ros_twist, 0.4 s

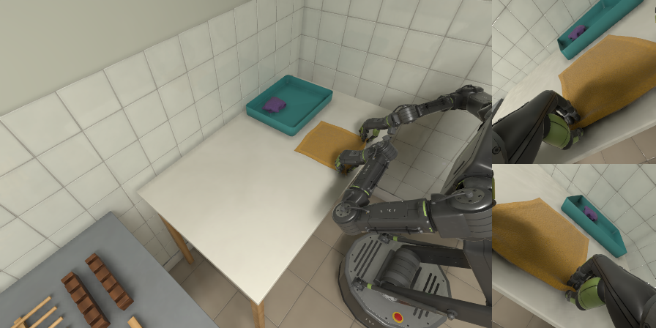R 432 -225 816, 6 0 -100, 100 4 6, 6, tips 15 34 125, 21 54 126, 4 56 125, -12 56 122, -28 58 109. L 422 -1 816, 6 0 -100, -100 -5 -6, 13, tips 15 -31 124, 21 -58 126, 4 -59 125, -12 -57 122, -28 -58 110. Base. Camera 212 820 1722, 47 -47 -75, -75 -66 -6

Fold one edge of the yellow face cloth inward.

right_twist: {linear: {x: 0.010, y: 0.002, z: 0.001}, angular: {x: 0.00, y: 0.00, z: 0.00}}
right_gripper: {position: 0.000}
right_thumb: {thumb_x: 0.000, thumb_y: 0.004, thumb_z: 0.002}
right_index: {index_x: 0.001, index_y: -0.003, index_z: 0.002}
right_middle: {middle_x: 0.000, middle_y: -0.016, middle_z: 0.000}
right_ring: {ring_x: 0.000, ring_y: -0.016, ring_z: -0.002}
right_little: {little_x: -0.001, little_y: -0.016, little_z: 0.000}
left_twist: {linear: {x: 0.012, y: 0.001, z: -0.001}, angular: {x: 0.00, y: 0.00, z: 0.00}}
left_gripper: {position: 0.000}
left_thumb: {thumb_x: 0.000, thumb_y: -0.015, thumb_z: 0.001}
left_index: {index_x: 0.000, index_y: 0.017, index_z: 0.001}
left_middle: {middle_x: 0.000, middle_y: 0.013, middle_z: -0.001}
left_ring: {ring_x: 0.000, ring_y: 0.019, ring_z: 0.000}
left_little: {little_x: 0.002, little_y: 0.016, little_z: 0.000}
cmd_vel: {linear: {x: 0.000, y: 0.000}, angular: {z: 0.000}}
